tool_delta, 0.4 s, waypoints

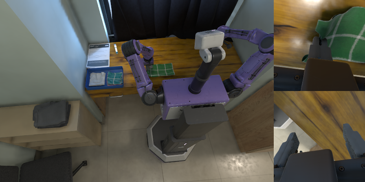R 525 967 841, -8 100 3, 43 0 90, 90. L 43 1127 823, 0 100 -1, 100 0 8, 3. Base. Camera 1179, -4 88 47, 100 4 0

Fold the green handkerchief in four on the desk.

R500500500 L499459500500500500497 B500500500
